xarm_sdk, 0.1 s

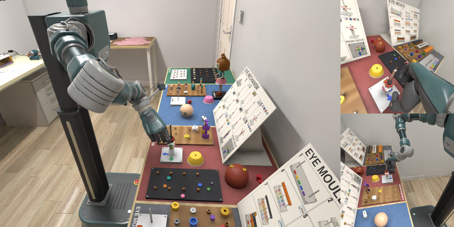R 386 -210 92, 27 16 -95, 49 -87 0, 21, tips 16 21 106, 17 72 108, 7 43 73, -10 40 64, -22 41 57. Base. Camera 473 -872 615, -8 85 -52, 100 8 -4
arm.set_servo_cartesian([385.9, -210.1, 92.0, -179.8, -18.1, 29.6])
arm.set_gripper_position(189)
arm.move_thumb(16.3, 21.4, 106.0)
arm.move_index(16.7, 72.1, 107.7)
arm.move_middle(6.6, 43.3, 73.4)
arm.move_ring(-9.7, 39.6, 63.9)
arm.move_little(-21.6, 40.8, 56.7)
base.move(0.0, 0.0, 0.0)

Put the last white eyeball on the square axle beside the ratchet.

arm.set_servo_cartesian([375.9, -190.5, 106.5, -179.9, -17.5, 20.3])
arm.move_thumb(16.2, 21.2, 106.0)
arm.move_index(16.6, 72.3, 107.7)
arm.move_middle(6.6, 43.4, 73.5)
arm.move_ring(-9.8, 39.6, 65.1)
arm.move_little(-21.5, 40.8, 57.4)
base.move(0.0, 0.1, 0.0)
